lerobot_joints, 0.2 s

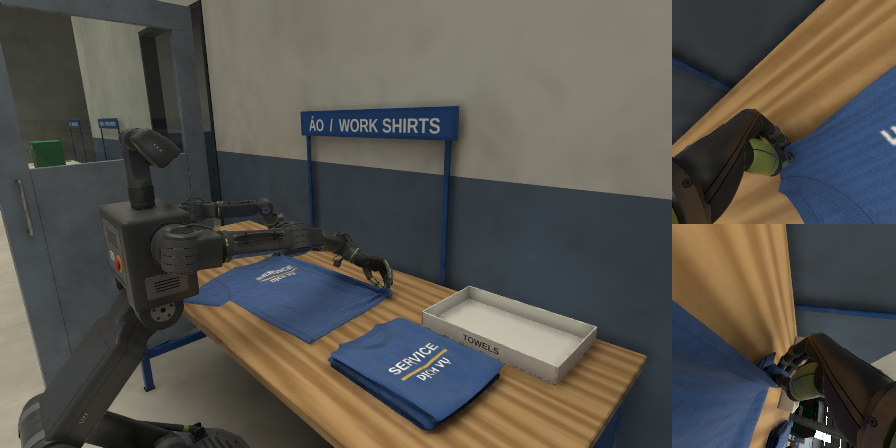R joints 85 5 -118 36 49 -78 44, 677 -277 36, -20 -74 -64, 97 -26 0, 2, tips 14 42 122, 21 59 125, 4 60 125, -13 57 122, -29 59 111. L joints 78 39 -80 61 72 -67 24, 629 303 25, -25 -1 -97, -97 -2 25, 1, tips 15 -39 124, 20 -54 126, 5 -55 126, -13 -55 123, -30 -57 111. Torso joints 349. Base. Camera -262 -1179 619, 61 75 -26, 77 -64 -3
{"right_j1.pos": 85.0, "right_j2.pos": 5.3, "right_j3.pos": -117.7, "right_j4.pos": 35.9, "right_j5.pos": 49.4, "right_j6.pos": -78.5, "right_j7.pos": 43.9, "right_grip.pos": 2, "right_thumb_x.pos": 14.3, "right_thumb_y.pos": 42.5, "right_thumb_z.pos": 122.2, "right_index_x.pos": 21.2, "right_index_y.pos": 59.2, "right_index_z.pos": 125.3, "right_middle_x.pos": 3.8, "right_middle_y.pos": 60.2, "right_middle_z.pos": 125.4, "right_ring_x.pos": -13.0, "right_ring_y.pos": 56.8, "right_ring_z.pos": 122.3, "right_little_x.pos": -29.3, "right_little_y.pos": 59.4, "right_little_z.pos": 110.8, "left_j1.pos": 78.0, "left_j2.pos": 39.2, "left_j3.pos": -79.5, "left_j4.pos": 60.8, "left_j5.pos": 72.0, "left_j6.pos": -66.9, "left_j7.pos": 24.1, "left_grip.pos": 1, "left_thumb_x.pos": 14.9, "left_thumb_y.pos": -38.9, "left_thumb_z.pos": 124.2, "left_index_x.pos": 20.4, "left_index_y.pos": -54.3, "left_index_z.pos": 126.4, "left_middle_x.pos": 4.5, "left_middle_y.pos": -55.1, "left_middle_z.pos": 126.2, "left_ring_x.pos": -13.2, "left_ring_y.pos": -55.3, "left_ring_z.pos": 123.1, "left_little_x.pos": -29.7, "left_little_y.pos": -57.5, "left_little_z.pos": 111.1, "t1.pos": 348.9, "forward.pos": 0.0, "left.pos": 0.0, "turn_left.pos": 0.0}

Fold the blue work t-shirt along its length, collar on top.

{"right_j1.pos": 85.0, "right_j2.pos": 5.4, "right_j3.pos": -117.7, "right_j4.pos": 36.0, "right_j5.pos": 49.3, "right_j6.pos": -78.5, "right_j7.pos": 43.9, "right_grip.pos": 48, "right_thumb_x.pos": 15.0, "right_thumb_y.pos": 12.6, "right_thumb_z.pos": 124.3, "right_index_x.pos": 21.2, "right_index_y.pos": 79.6, "right_index_z.pos": 125.3, "right_middle_x.pos": 3.8, "right_middle_y.pos": 76.5, "right_middle_z.pos": 124.9, "right_ring_x.pos": -12.5, "right_ring_y.pos": 76.3, "right_ring_z.pos": 121.8, "right_little_x.pos": -28.2, "right_little_y.pos": 78.2, "right_little_z.pos": 109.7, "left_j1.pos": 78.0, "left_j2.pos": 39.2, "left_j3.pos": -79.5, "left_j4.pos": 60.8, "left_j5.pos": 72.0, "left_j6.pos": -66.9, "left_j7.pos": 24.0, "left_grip.pos": 49, "left_thumb_x.pos": 15.0, "left_thumb_y.pos": -12.8, "left_thumb_z.pos": 123.8, "left_index_x.pos": 21.0, "left_index_y.pos": -79.1, "left_index_z.pos": 124.8, "left_middle_x.pos": 4.1, "left_middle_y.pos": -76.7, "left_middle_z.pos": 124.8, "left_ring_x.pos": -12.6, "left_ring_y.pos": -75.0, "left_ring_z.pos": 122.5, "left_little_x.pos": -27.2, "left_little_y.pos": -80.4, "left_little_z.pos": 109.5, "t1.pos": 348.9, "forward.pos": 0.0, "left.pos": 0.0, "turn_left.pos": 0.0}
